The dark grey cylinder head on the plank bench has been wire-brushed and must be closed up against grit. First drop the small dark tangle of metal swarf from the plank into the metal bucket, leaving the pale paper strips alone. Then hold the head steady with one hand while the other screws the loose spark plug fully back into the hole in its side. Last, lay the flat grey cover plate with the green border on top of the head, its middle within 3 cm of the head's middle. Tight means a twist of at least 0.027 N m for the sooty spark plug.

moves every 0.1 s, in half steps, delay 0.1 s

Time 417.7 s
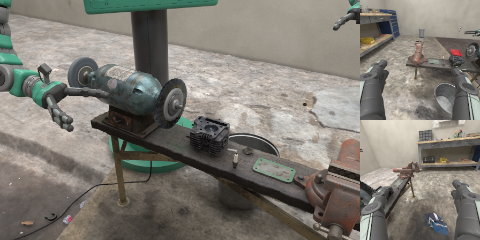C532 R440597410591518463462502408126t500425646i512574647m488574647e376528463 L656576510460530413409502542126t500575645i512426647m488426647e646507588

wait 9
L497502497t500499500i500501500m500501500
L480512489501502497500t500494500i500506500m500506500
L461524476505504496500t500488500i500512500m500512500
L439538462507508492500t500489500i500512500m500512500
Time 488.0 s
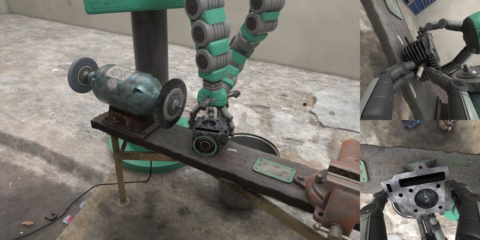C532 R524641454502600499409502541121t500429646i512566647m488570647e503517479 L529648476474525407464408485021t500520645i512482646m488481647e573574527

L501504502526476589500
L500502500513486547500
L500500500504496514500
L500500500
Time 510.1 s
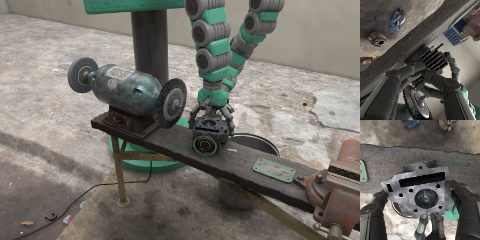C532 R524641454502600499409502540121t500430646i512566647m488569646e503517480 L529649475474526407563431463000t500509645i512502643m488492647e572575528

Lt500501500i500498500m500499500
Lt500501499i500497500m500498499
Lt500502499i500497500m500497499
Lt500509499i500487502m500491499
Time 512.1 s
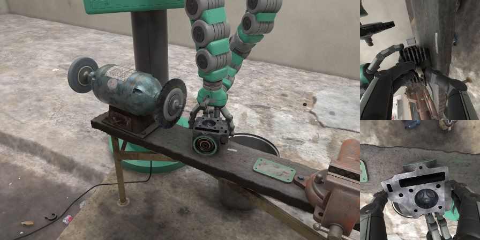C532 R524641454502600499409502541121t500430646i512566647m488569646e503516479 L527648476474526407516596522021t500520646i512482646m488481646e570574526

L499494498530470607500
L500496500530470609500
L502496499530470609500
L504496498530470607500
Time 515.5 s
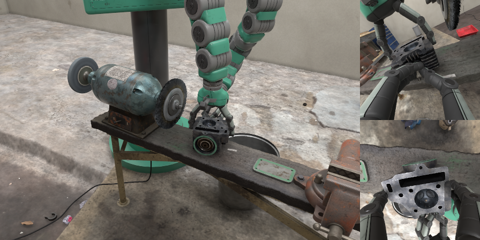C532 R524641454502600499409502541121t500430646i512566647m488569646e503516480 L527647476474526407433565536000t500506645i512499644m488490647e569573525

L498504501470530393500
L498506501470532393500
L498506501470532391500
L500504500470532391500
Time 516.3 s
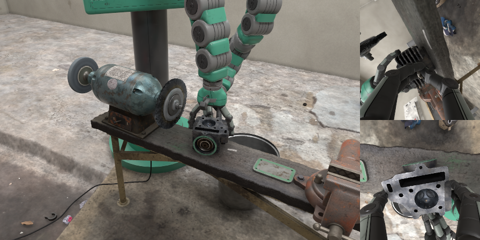C532 R524641454502600499409502540121t500430646i512566647m488569646e503516480 L527649476475526407574567498000t500507646i512500643m488491646e570576527

L504500498471532390500t500482491i500504498m500514495
L505500497471530390500t500480489i500505497m500514494
L505500497471530390500
L505500497470530393500
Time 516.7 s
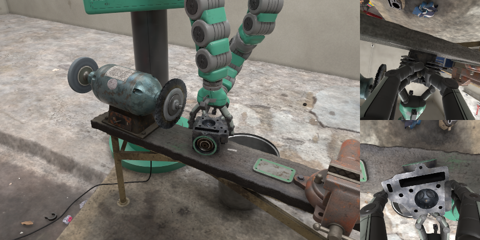C532 R524641454502600499408502540121t500430646i512566647m488570646e503516479 L528650476475526407596494472000t500507646i512500643m488491646e572576528

L503498497470530393500t500481489
L503498497476524414500
L502498499488514455500
L500498500498504486500
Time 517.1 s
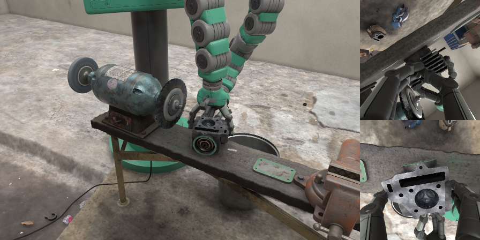C532 R524641454502600499408502540121t500430646i512566647m488570646e502516479 L529649476474525407565433464000t500506645i512499644m488490646e573575528

Lm500516493
hold
hold
Lt500491496i500503498m500508497
Lt500500501i500501500m500501500
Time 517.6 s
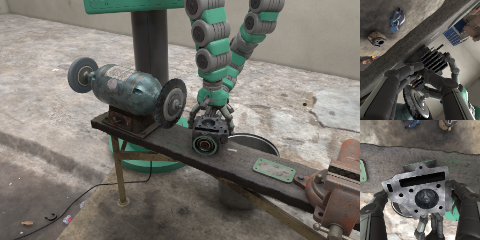C532 R524641454502600499408502540121t500430646i512567647m488570646e503516479 L529649476474526407563431464000t500507646i512498644m488489647e572575528

Lt500501500i500499500m500499500
Ri500476503 Lt500501500i500498500m500499500
Lt500502499i500498500m500498500
Lt500502499i500497500m500498499
Lt500510499i500489501m500491499
Lt500513500i500487502
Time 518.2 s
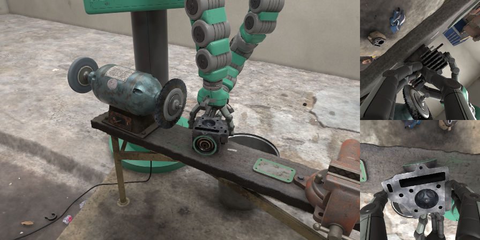C532 R524641454502600499408502540121t500430646i512566647m488570646e503517480 L529649476474526407563432464004t500511645i512494644m488486646e572575528

Lt500512500i500488502m500495500
Lt500504501i500493502m500500501
L500502500506494523500i500496501
L498502501518482564500t500498500m500501500
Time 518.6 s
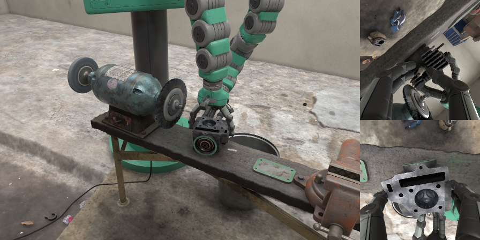C532 R524641454502600499409502541121t500430646i512566647m488570646e503516480 L529649476474526407567436463022t500521646i512483646m488481647e572575528

L496502502526472596500
L495502503530470607500t500499500
L495502503525476588500
L498500501513488547500
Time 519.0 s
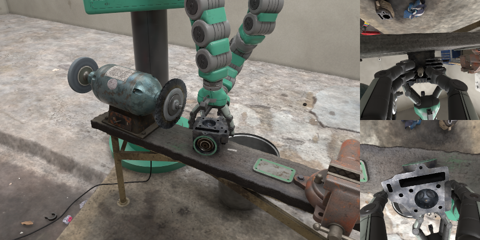C532 R524641454502600499409502541121t500430646i512566647m488570646e503516480 L528650476474526407596499473021t500520645i512482646m488482646e571576528

hold
hold
hold
L502500499t500495500i500504500m500505500
hold
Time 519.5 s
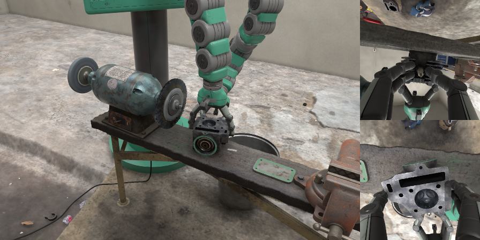C532 R524641454502600499409502541121t500430646i512566647m488570646e503516480 L528650476474526407597505474019t500519646i512482646m488482646e572576528

L502500499t500495500i500505500m500505500
Lt500495500i500505500m500505500
Lt500495500i500505500m500505500
L500500500499500498500t500495500i500505500m500505500
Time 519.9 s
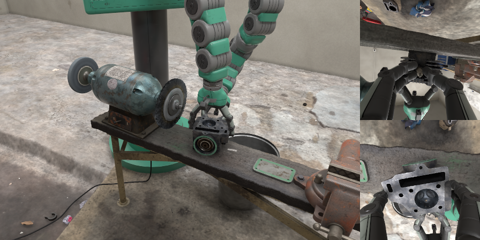C532 R524641454502600499409502541121t500430646i512566647m488570646e503516480 L528650476474526407597505474006t500512646i512488646m488489647e572576528

L500500500496504486500t500495500i500505500m500505500
L502500499493508470500t500500499i500505500m500501500
L502500499487512453500t500501499i500505500
L502500499484516441500t500491496i500504498m500507497
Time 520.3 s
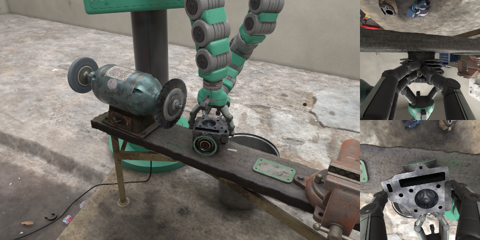C532 R524641454502600499409502541121t500430646i512566647m488570646e503516479 L528649476474526407594485470002t500511646i512494647m488490647e572575528

L504500500482518438500t500484493i500508495m500512495
L504498500484516441500t500489496i500504497m500508497
L502498499489510461500i500501499m500509497
L500500500t500490496i500502499m500511495
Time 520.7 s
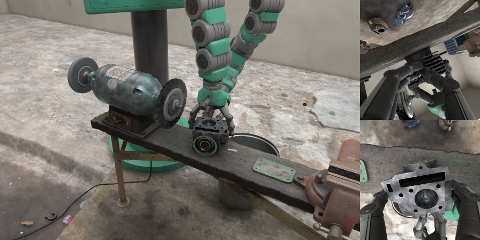C532 R524641454502600499409502540121t500430646i512566647m488570646e503516480 L529649476474526407578448464000t500508645i512498644m488490647e572575528

hold
Lm500512495
Lt500492496m500509496
Lt500497499i500501500m500503499
Lt500501500i500499500m500499500
Lt500501500i500498500m500499500
Lt500502500i500497500m500498500
Lt500502500i500497500m500498500
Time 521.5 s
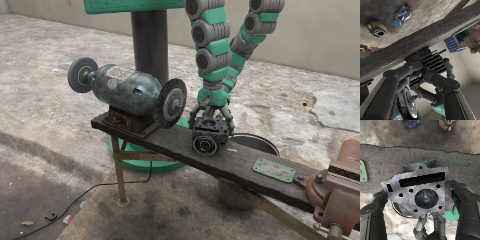C532 R524641454502600499409502540121t500430646i512566647m488570646e503516479 L529649476474526407577447464000t500510645i512496644m488489647e573575528

Lt500506500i500493501m500494500
Lt500513500i500486502m500490500
Lt500511500i500487502m500492500
Li500490502
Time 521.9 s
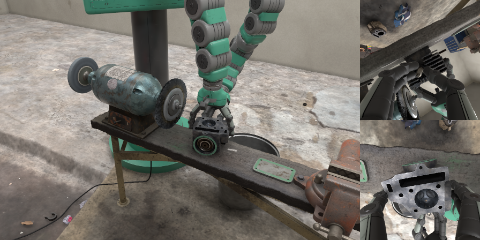C532 R524641454502600499409502541121t500430646i512566647m488570646e503516479 L529649476474526407577447464017t500518646i512487645m488482647e573575528

Lt500502500i500495501
hold
L502500504i500498500
L506498517
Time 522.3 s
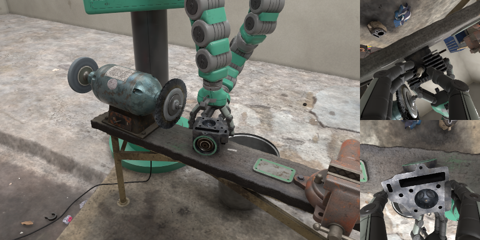C532 R524641454502600499409502541121t500430646i512566647m488570646e503516479 L529649476474526407577447464026t500522646i512480647m488479647e573575528

L508496532501500502500
L509494533502498510500
L507494530506496517500
L507494525506494523500
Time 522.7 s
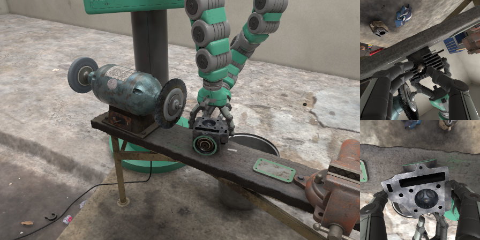C532 R524641454502600499409502541121t500430646i512566647m488570646e503516479 L531648482474526407581453465026t500522646i512479647m488479647e578576534

L506494522507494525500
L505496515506494522500
L502496510505496515500
L503498505502498508500
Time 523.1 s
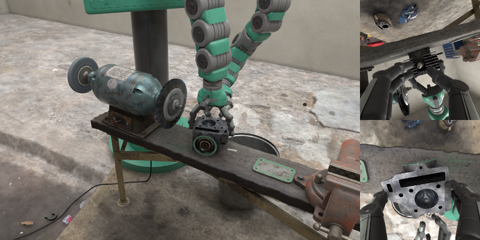C532 R524641454502600499409502541121t500430646i512566647m488570646e503516479 L532647486474526407588467466026t500522646i512479647m488479647e581576537

hold
hold
hold
R500490500501500502500 L511498495505496511500t500505500i500495500m500495499
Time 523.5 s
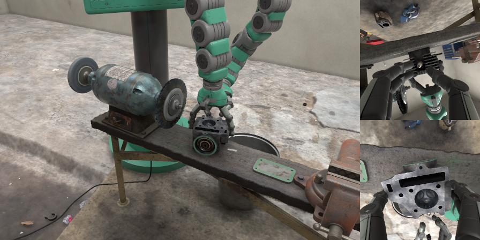C532 R524641454502600499409502541121t500430646i512566647m488570646e503516479 L532647486474526407589468467026t500522646i512479647m488479647e581576537

R502482499502498504500 L523496492510494522500t500511500i500489500m500489499
R504474498499494503500 L536494488516490530500t500513500i500486500m500486500
R502474499500488500500 L543492484518488536500t500510500i500490500
R502478499500472500500 L551490481521486545500
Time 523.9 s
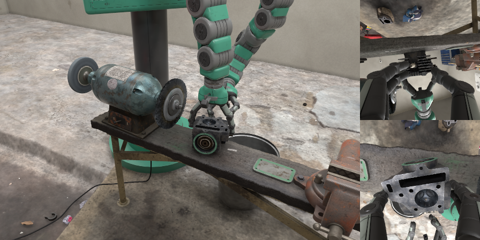C532 R524638454500600499407501537121t500430646i512566647m488569647e503514480 L539646484475530408595490470051t500535646i512467647m488467647e585570535

R501482497500458500500 L560488477523484551500
R503486497500442500500 L566488476527482554500
R503488497502432499500 L563488475528482556500
R503490497502424499500 L557490471528480556500
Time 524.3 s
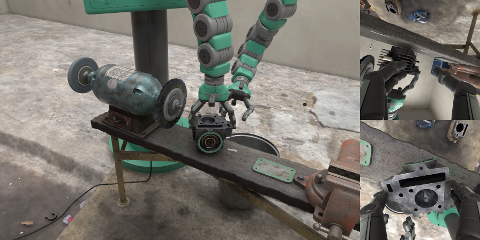C532 R525637453501600499400501499121t500430646i512566647m488569647e503513479 L551644479473536411594530483055t500537646i512465647m488465647e593561534

R504492498500422500500 L552492465528478556500
R503492497500422500500 L540494457529476553500
R504492498500422500500 L532496450529474553500
R504492498501422502500 L529494443528472551500
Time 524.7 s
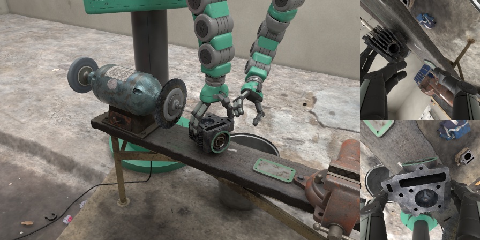C532 R525637453501600500416501446121t500430646i512566647m488569647e502513478 L560643471472542414576564507055t500537646i512465647m488465647e595552528

R504492500501422502500 L528496441530470550500
R504492500500424500500 L525494440530472550500
R504492498500424500500 L523496441530472550500
R503492501500422500500 L525496440528470551500
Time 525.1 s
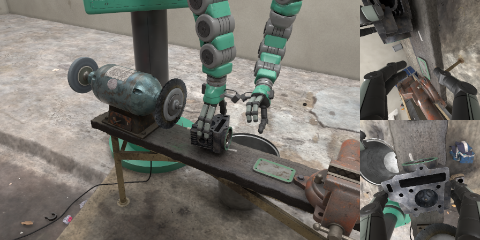C532 R526637453501600500457501410121t500430646i512566647m488569647e503514478 L566642458472550418545582534055t500537646i512465647m488464647e593545520

R501492502502422499500 L524498443530470550500
R498494505500422500500 L522498443530470550500
R495492504500422500500 L522500442530470550500
R492492506500422500500 L511502442529466548500
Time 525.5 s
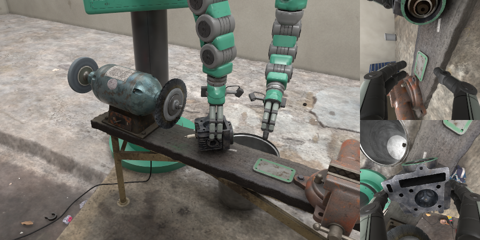C532 R526637454500600501511501401121t500430646i512566647m488569647e502514478 L570642446469555423506582557055t500537646i512465647m488464647e592541513

R489492505500422500500 L505506443530464546500
R490492507501428502500 L495508441529462544500
R493492503501436502500 L493512442529462544500
R497494503500446500500 L490510441529462544500
